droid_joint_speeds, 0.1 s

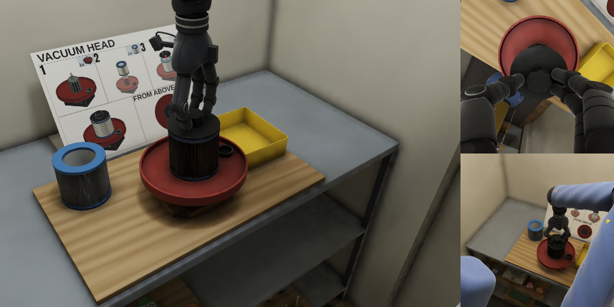R joints 134 10 -137 104 -44 34 -123, 742 -9 235, -1 0 -100, 54 -84 0, 45, tips 0 -34 176, 15 33 177, -15 34 178. Torso joints 616. Base. Camera 116 386 679, 63 -50 -59, -59 -80 5

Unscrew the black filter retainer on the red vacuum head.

[-0.18, 0.19, 0.29, 0.01, -0.33, -0.19, 1.77, 0.69, 0.000, 0.000, 0.000, 0.000, 0.000, 0.000, 0.000, 0.000, 0.000, 0.004, 0.000, 0.000, 0.00]
